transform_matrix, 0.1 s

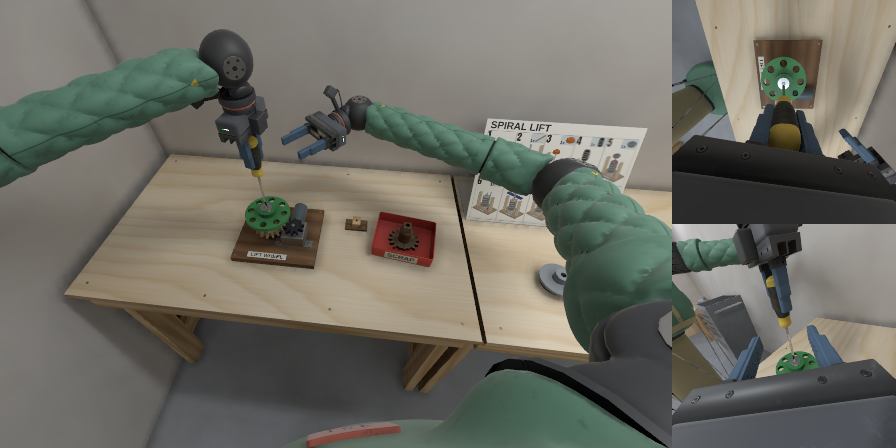R 760 -125 281, -35 93 -7, 94 35 0, 62. L 722 -25 298, 0 -2 -100, 79 -62 1, 29. Base. Head -18 49. Camera 140 -27 720, 62 -20 -76, -31 -95 0
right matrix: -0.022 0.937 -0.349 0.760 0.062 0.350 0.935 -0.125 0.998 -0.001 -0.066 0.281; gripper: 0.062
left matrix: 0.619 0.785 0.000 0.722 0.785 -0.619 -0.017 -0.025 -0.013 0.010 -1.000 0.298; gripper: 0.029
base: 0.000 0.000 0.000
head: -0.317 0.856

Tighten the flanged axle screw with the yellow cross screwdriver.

right matrix: -0.023 0.937 -0.349 0.760 0.062 0.350 0.935 -0.125 0.998 0.000 -0.066 0.281
left matrix: 0.484 0.875 0.002 0.722 0.875 -0.484 -0.015 -0.025 -0.012 0.009 -1.000 0.292; gripper: 0.000
head: -0.314 0.854
